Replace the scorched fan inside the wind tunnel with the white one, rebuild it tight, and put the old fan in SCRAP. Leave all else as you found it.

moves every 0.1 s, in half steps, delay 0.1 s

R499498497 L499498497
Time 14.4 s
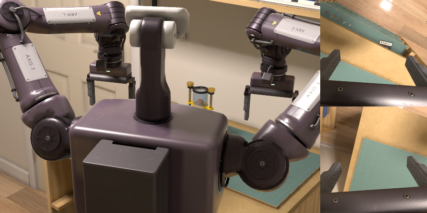C524 R576659579500600500405500530110e600587508 L467660607500600500405500530110e412584555

B501502499
B503507496
B506514493
R496500501 B509522489
B512529486
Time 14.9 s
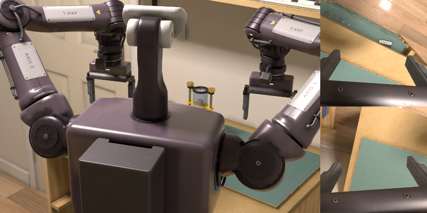C524 R574659581500600500405500532110e596587510 L466660611500600500405500532110e409584561

L493502502 B515535483
B517540480
B519545477
B522550474
B524554472
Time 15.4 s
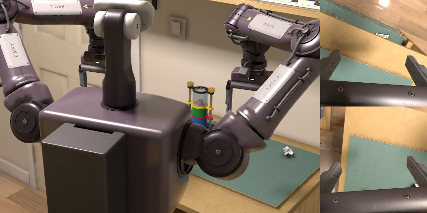C524 R564659590500600500408500539110e583587516 L458660628500600500408500538110e400584579

B525557471
B526560470
B527562469
B527563468
B528563468
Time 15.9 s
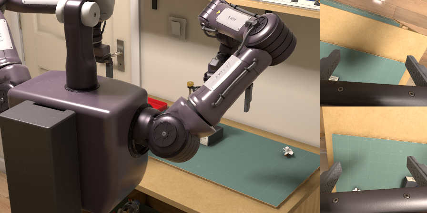C524 R549659606500600500413500549110e560587529 L448660656500600500413500549110e385584613

B528562468
B527561469
B526559470
B524556471
B523553473
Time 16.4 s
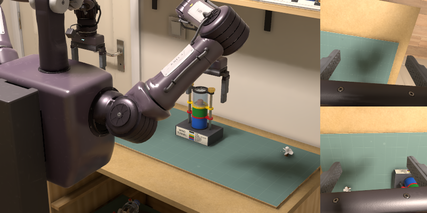C524 R536659624500600500420500560110e538587547 L442660686500600500419500559110e374584651

B521549475
B519543478
B516538481
B514532484
B511526486
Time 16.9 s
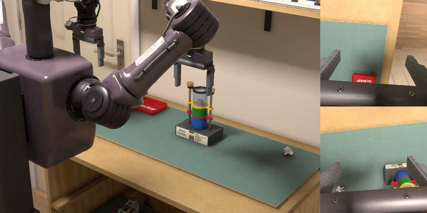C524 R528659637500600500425500566110e522587561 L440660708500600500425500566110e369584680

B508519490
B505513494
hold
hold
hold
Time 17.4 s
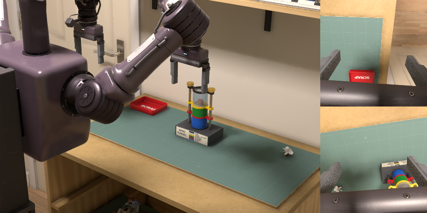C524 R526659642500600500427500568110e517587566 L440660714500600500427500568110e368584690

hold
hold
hold
hold
hold
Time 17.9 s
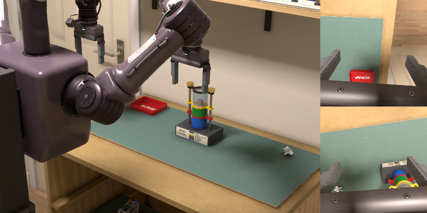C524 R526659641500600500427500568110e517587567 L440660714500600500427500568110e368584690

hold
hold
R499494497 L499494497
R498482499e500484506 L498482499e506484502
R498468499e502468507 L498468499e508468503
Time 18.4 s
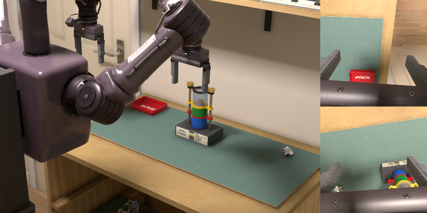C524 R526659641500600500427500568110e517587567 L440659714500600500427500568110e368583690

R499458497e500460506 L499458497e508458501
R499450496e496456505 L499450496e508456496
R499450497e495456507 L499450497e507456498
R499456497e499460508 L499456497e508460503
R498462499e502462507 L499460497e508462503
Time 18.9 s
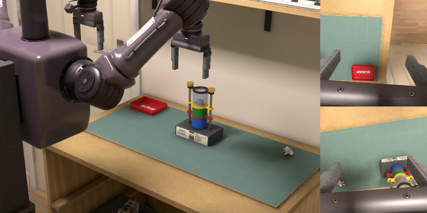C524 R526645641500600500427500568110e516573567 L440646714500600500427500568110e368570690

R498462499e502462507 L498462499e506460502
R499460497e500460506 L498462499e506460502
R499458497e500460506 L499458497e506460500
R497460497e500462506 L499460496e506460502
R497460497e500462506 L499460497e508460503
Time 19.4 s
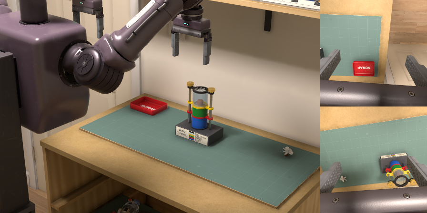C524 R526635641500600500427500568110e516564567 L440636714500600500427500568110e368561690

R499462497e502462507 L499460497e508462503
R499464497e502462507 L499462497e506462502
R499470497e504466506 L499470497e504464506
R499482497e504476506 L497482497e504476506
Re502492507
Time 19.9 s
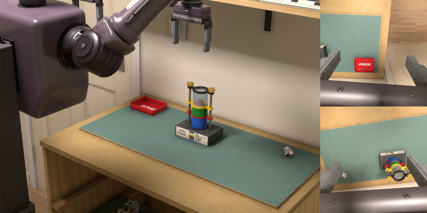C524 R526626641500600500427500568110e517554567 L440626714500600500427500568110e368551690

hold
L498498499
hold
hold
R506502496508480488460e491490482 L509512499500506477464
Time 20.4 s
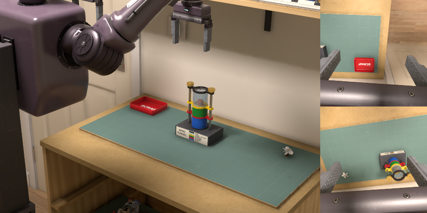C524 R526626641500600500427500568110e517553567 L440626714500600500427500568110e368550690

R514508496516462474460 L520528503502510452500
R511508498520452467460 L520532503502512439500e381598531
R511508498523448464460 L522532503500514432500e382624522
R516508497523448464460 L528530504500514432500
R517510500520450467464 L531528502501512435500
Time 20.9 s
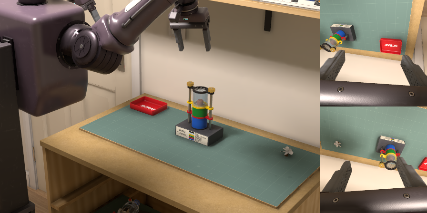C524 R530628641525594524406517531069e518555550 L447635715553585497446536576080e337579697

R519510500520450467500 L531526502503512436500
R517508500523448466500 L532528500504514434500
R514508496523446464500e523590417 L532530499506516434500
R513506494523446464500e521618416 L537532496512516434500
R513506494523448464500 L544534496519514434500e504590465
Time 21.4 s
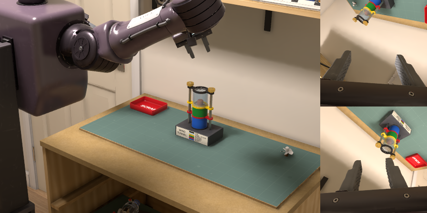C524 R534631642533577554410543494040e521570533 L455643717590543490483554583074e326619691

R510508495521448465500 L549536498525512441500e529598478
R508508496520450467500 L558538497533512448500e549598492
R506508500521452465500 L565542495535510453500
R508508501523452459500 L572546493542506458500
R511514500523452451500 L580548490550504460500
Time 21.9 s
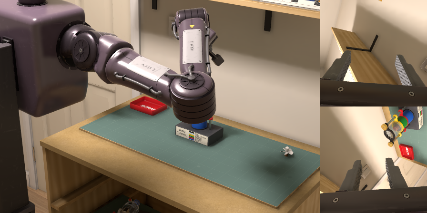C524 R537633642522553582440573468040e518614514 L472654716599497484516528595074e335645685

R519520507529468442500 L585550487554502461500
R529524514533490435500 L586552485558504461500
R536524519534520438500 L575550486563504465500
R539524522535542449500 L562546486567502466500
R537524521532554458500 L547544487570502469500
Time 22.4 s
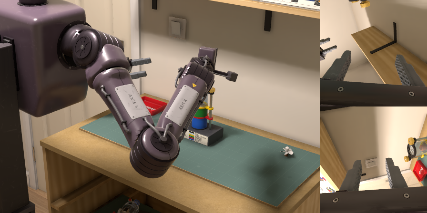C524 R545639645534514593492599488040e497646511 L495668712592473471519467592074e363659690

R537526521525562464500 L536540487571502474500
R538538530508560477500 L528536486572500474500
R539552541488552492500 L522536484574500475500
R533558545466532512500 L519536483576500478500
R525556543451508532500e527520588 L517532483577500478500
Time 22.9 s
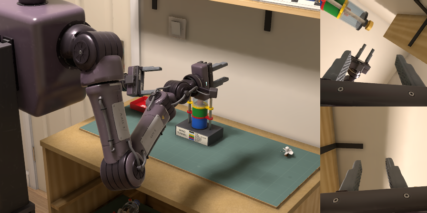C524 R557652655576498565509599492040e478673537 L505679709584477451504412547074e384653698

R519550532444492544500e541506576 L515532482577500478500
R513544524442486550500e531506600 L517532483576500478500
R511542517442486552500e506508648 L519534483576498478500
R509544516439484553500 L517534487576498478500
R502544518441482554500 L515534488575500479500
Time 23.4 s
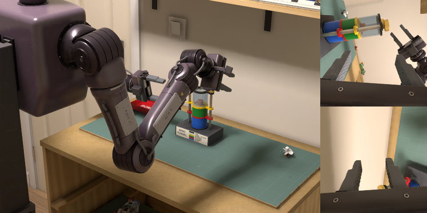C524 R562665663558562554473576441040e483677565 L510689704582500443483405475074e392644703

R498538518442482552500 L516534491575500479500
R498530512448484545500 L518534489577500478500
R501520504460488537500 L519532488577500478500
R501510498475492523500 L520530486576500478500
L519528488576500478500
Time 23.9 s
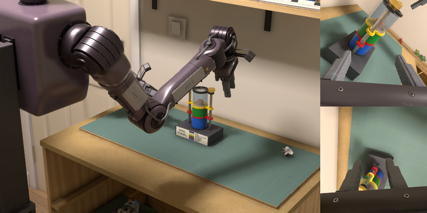C524 R563674668517596521462526411040e492663601 L515699703585523452467451419074e396636707

L513524492569500479500
R497498497 L511520493554500485500
L508512496533500490500
hold
hold
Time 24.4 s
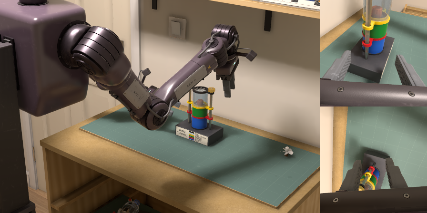C524 R562674667516597520462524411040e494662602 L519705701589531465464500407074e400633708

hold
hold
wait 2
R498498495 L498496495
hold
hold
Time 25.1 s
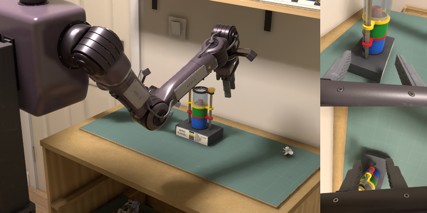C524 R562674667516597520462524411040e494662602 L519705701589531465464500407074e400633708

hold
R482498515497506503493 L513502492
R465498532494510506500 L531508485
R457498544493514508500 L541512480
R450500552493516508500 L545514482
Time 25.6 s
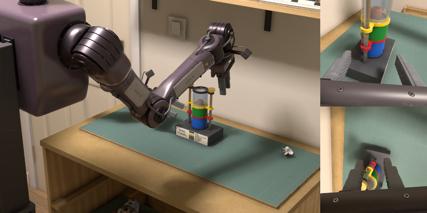C524 R558674672514598516457520412033e494661603 L524706699589531465463500407074e403634706

R444500557492516510500 L545512480
R443500554492518510500 L541512478
R443498554493518508500 L543512481
R443498554492516510500 L543514481
R445498555492516510500 L538510482
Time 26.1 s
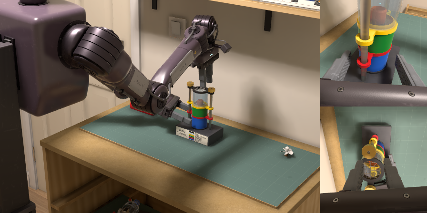C524 R543674688507600506441509420033e493654612 L537711694588531465463500407074e415641697

R447498554493516508500 L531508485502500501500
R455498544495514507500 L516502491
R464498532496510505500 L502498494500500500500
R480498514499506504500
R493498502 L495496496
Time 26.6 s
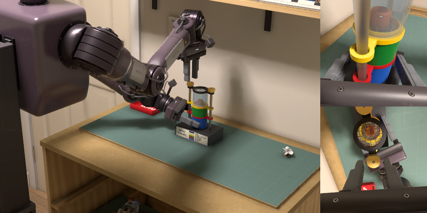C524 R531675701500600499431500428033e491644622 L542713692588531465463500407074e422644688

hold
R499498496
hold
hold
hold
L494496498
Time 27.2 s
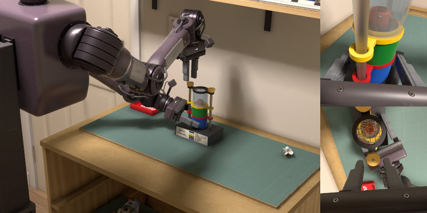C524 R531675701500600500431500428033e491644622 L542713692588531465463500407074e422644689

hold
hold
hold
R499508496 L498494495500500500460
R499520496500500500482 L496494494500500500460
R501524496 L495496496500500500460
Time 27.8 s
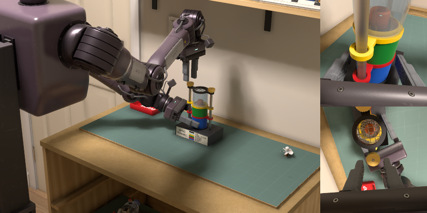C524 R531675700500600500431500428033e491644622 L542712692588531465463500407074e422644689

R501520498500494500500 L497496497500500500460
R499512497500458500500 L497496497500500500460
R499504497500420500500 L497496497500500500490
R499504497500400500500 L499498497500502500490
R499504497502394501500 L499498497500502500490
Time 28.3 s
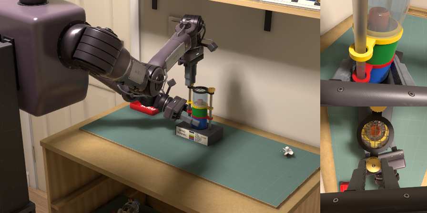C524 R531679700500600499456499410024e491644621 L542712692588531465463500407054e422644690

R499504497502392501500
R499504497502392501500
R499504497500392500500e511482506
R499504497500392500500
R499504497502392501500
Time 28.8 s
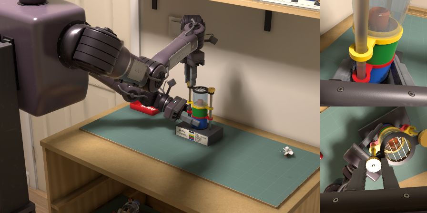C524 R531679700500600500554500416024e492641623 L542712692588531464463500407054e422644689

R499504497500392500500
R499504497500392500500e539440509
R498504499500398500510e550418509
R499504497499432502500
Re519466500
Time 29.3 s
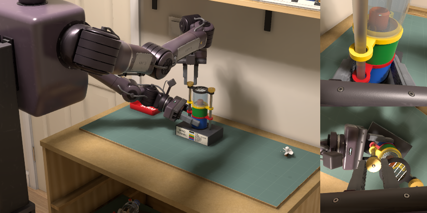C524 R531679700501600500600499500024e499629625 L542712692588531465463500407054e422644689

R499504497500532500500e509488499
R499502497500578500500
R496496494502598501500
R494494494501604498500
R494498494501606498500
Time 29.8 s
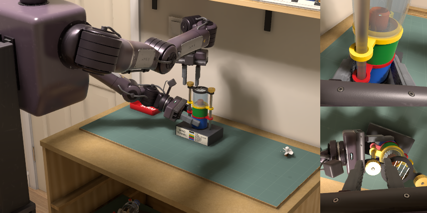C524 R532680701499600500589500454034e498631625 L542712692588531464462500407054e422644689

R496498494500606500500
R496498494500606500500
R498496495501604498500
R497498497500604500500
R497498497500606500500
